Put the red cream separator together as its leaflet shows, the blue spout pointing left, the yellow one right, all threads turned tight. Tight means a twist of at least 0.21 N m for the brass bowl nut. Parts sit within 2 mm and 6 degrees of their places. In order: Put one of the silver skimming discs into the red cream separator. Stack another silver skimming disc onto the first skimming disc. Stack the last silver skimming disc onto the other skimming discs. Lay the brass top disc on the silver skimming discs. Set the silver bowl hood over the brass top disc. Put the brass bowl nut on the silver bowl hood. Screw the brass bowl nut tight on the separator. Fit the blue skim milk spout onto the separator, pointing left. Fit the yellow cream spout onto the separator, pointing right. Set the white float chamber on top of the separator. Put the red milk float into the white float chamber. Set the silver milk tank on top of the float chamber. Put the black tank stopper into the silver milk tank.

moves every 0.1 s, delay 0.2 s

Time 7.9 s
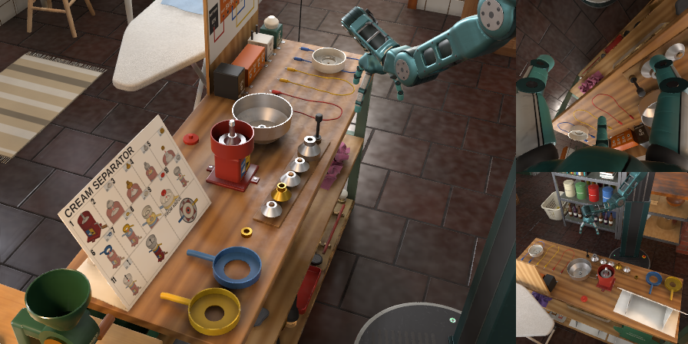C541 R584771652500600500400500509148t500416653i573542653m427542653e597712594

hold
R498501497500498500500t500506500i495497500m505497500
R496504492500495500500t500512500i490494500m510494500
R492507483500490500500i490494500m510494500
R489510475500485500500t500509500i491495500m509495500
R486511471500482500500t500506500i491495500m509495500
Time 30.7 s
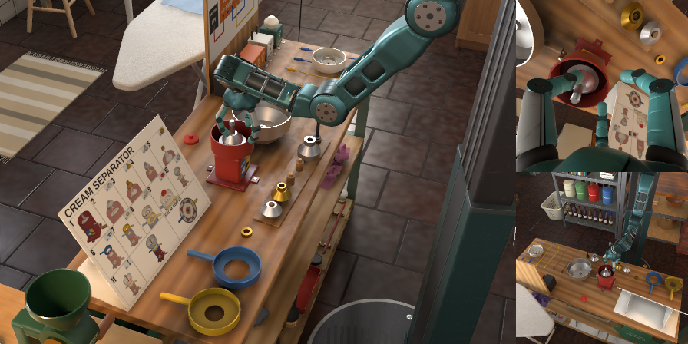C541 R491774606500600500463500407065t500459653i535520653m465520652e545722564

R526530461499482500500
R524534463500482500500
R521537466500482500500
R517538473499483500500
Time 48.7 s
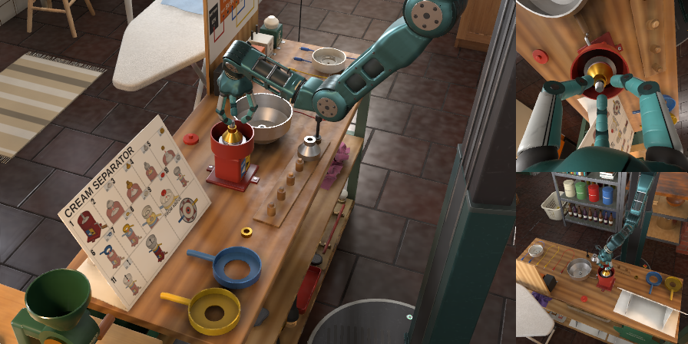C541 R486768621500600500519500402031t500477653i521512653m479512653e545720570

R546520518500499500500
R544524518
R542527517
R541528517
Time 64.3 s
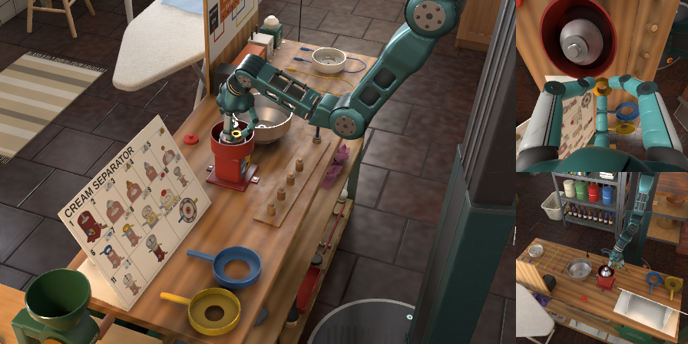C541 R485770606500600500561500421024t500480651i518510651m482510651e554726563

R497497517
R499502508500498500500
R499503503
hold
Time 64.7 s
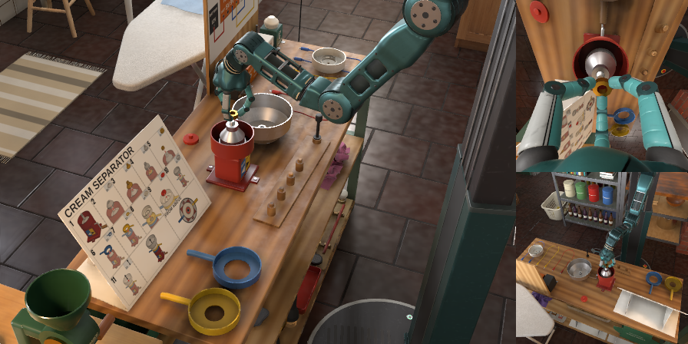C541 R483765619500600500567500426024t500480651i518510651m482510651e549722571

R500501500
hold
hold
hold
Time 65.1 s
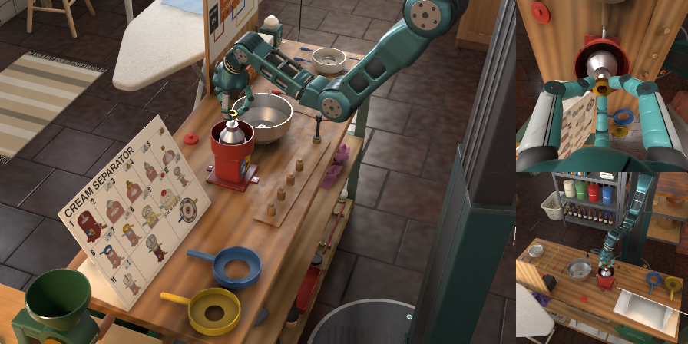C541 R483766620500600500568500427024t500480651i518510651m482510651e549721572

R500505499
R500510499
R500512500
R500511500
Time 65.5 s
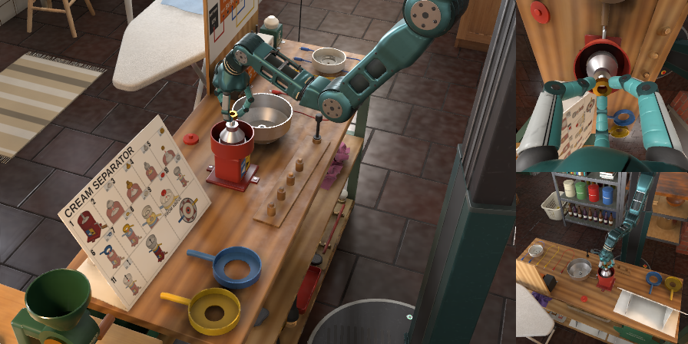C541 R483767620500600500568500427024t500480651i518510651m482510651e549722572

R501508500
R501505500
hold
hold
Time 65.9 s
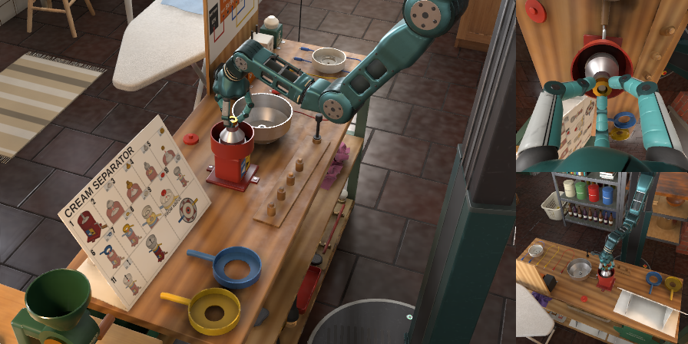C541 R483771620500600500568500427024t500480651i518510651m482510651e549722571

R501502501
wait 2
R501502501500523500500
R501502501500546500500
R501502500500557500500
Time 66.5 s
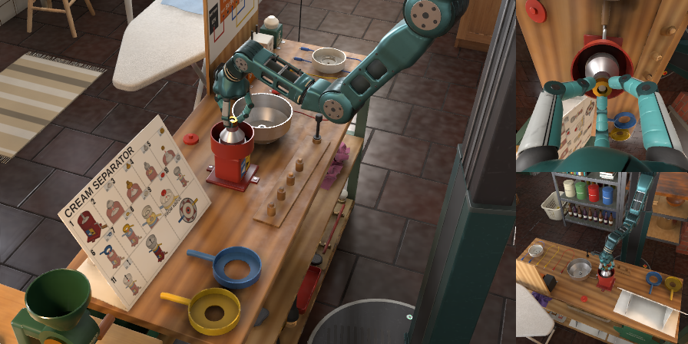C541 R483771620500600500568500427024t500480651i518510651m482510651e550722571

R501501500500558499500
R500501501500559499500
R500501501500559499500
R500501501501557500500
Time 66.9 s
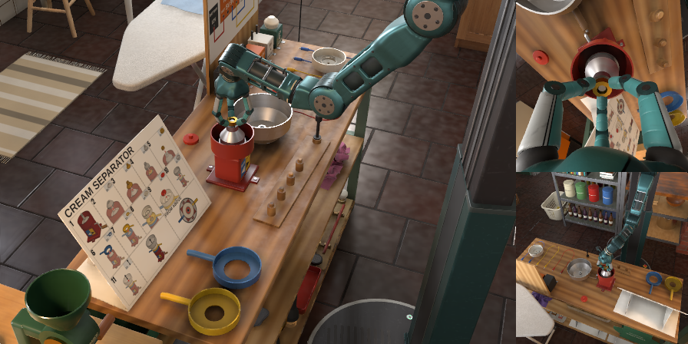C541 R483771620500600499503499400024t500480651i517510651m482510651e542717571

R499501500501553499500t500516493i479488488m521487488
R500501500500536499500t500506497i491495496m509495496
R500501501500516499500t500499500i500500501m499500500
R500501501500505500500i501500500
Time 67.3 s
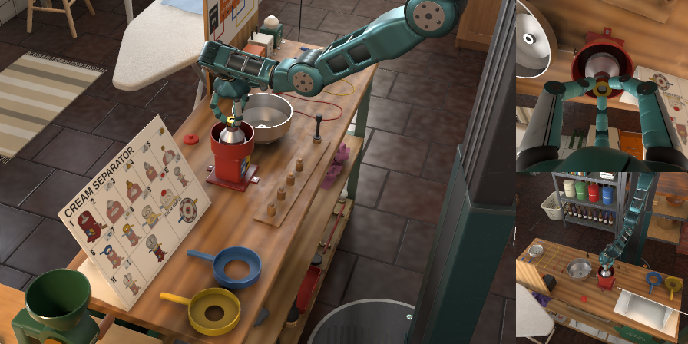C541 R483771620500600500430500429024t500480651i518510651m482510651e528704577

R500502500500499500500t500498500i501501500m499501500
R500502500499481500500t500498500i501501499m499501500
R499501500499460500500m499501500
R500500500500447500500
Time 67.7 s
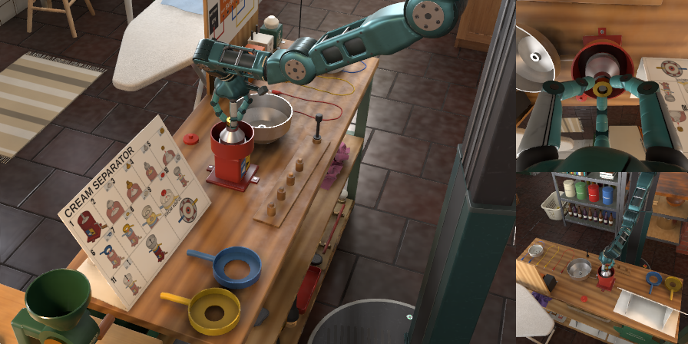C541 R483772620500600501420500439028t500478651i520511652m480511652e526700579

R501499500500443500500
R501499499500442500500
R501500500500443501500t500499500i501500500m499501500
R500501501500443501500t500498501i502501501
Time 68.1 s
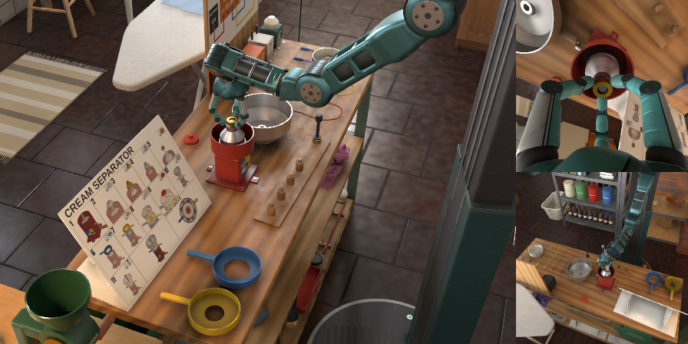C541 R483772620501600499476499403031t500477651i521512651m479512652e537713573

R500501501500444500500t500499501i501501501m500500501
R500500501501460500500t500502501i496498501m503499501
R500500500500482501500t500504501i497498501
Rt500504500i496498500m504498500
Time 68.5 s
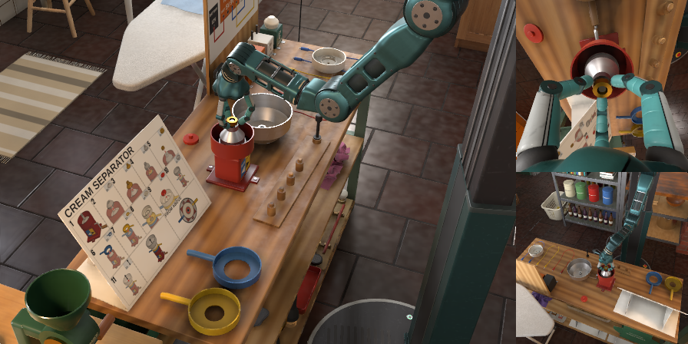C541 R483772620501600500555499416034t500475652i522513652m478513652e548721571

R501500500t500505500i496498500m501500500
R501500500500518500500t500503499i495497498m505497498
R501500500500540500500t500511495i485491492m516491492
R500501499500554500500t500519490i476486485m526485484
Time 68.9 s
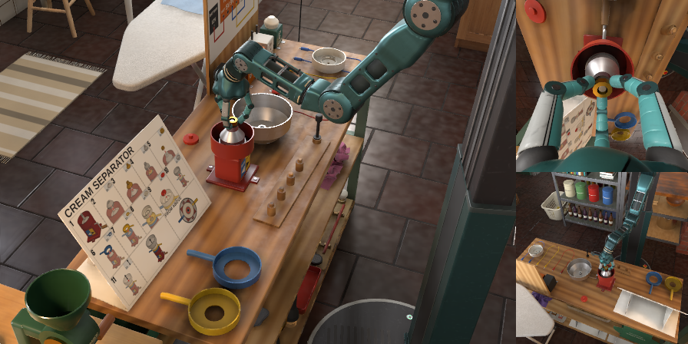C541 R482772620500600500568500426028t500479653i519511653m480511653e549722571

R500500500500558500500t500520489i476486485m526485484
R500499500501558499500
R499499500501558499500i476486485
R499499500500557500500t500520489i475486484m526485483
